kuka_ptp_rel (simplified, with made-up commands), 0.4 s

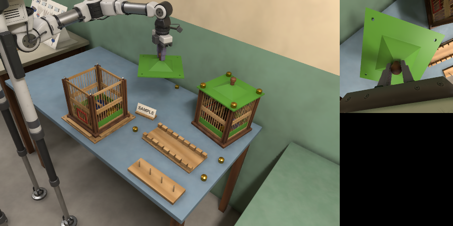R joints 0 98 83 78 84 98 -60, 701 -374 283, 1 0 -100, -32 -95 0, 25. Torso joints 675. Base. Camera -223 -1129 889, 63 46 -63, 63 -77 7

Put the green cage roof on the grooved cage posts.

PTP_REL {A1 -4.34, A2 4.25, A3 -3.95, A4 14.18, A5 -6.77, A6 1.01, A7 -32.54}
GRIP(0.0)
